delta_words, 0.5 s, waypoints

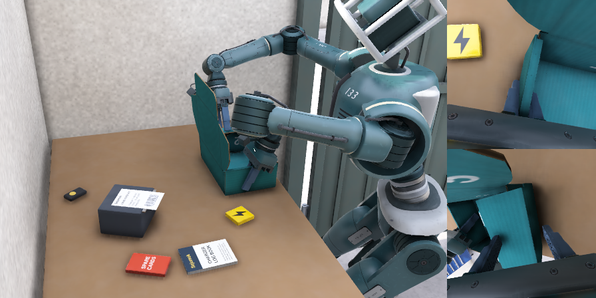R 7 667 1409, 16 85 -50, -28 53 80, 72. L 71 731 1175, -40 91 -13, -32 0 95, 9. Base. Camera 756, 1 47 89, 100 -1 0

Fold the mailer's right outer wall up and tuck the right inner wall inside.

R right 3 down 29 near 33 tipaway 10 cw 4 tipleft 11 close 12 L right 1 down 6 tipaway 0 close 9 B500500500
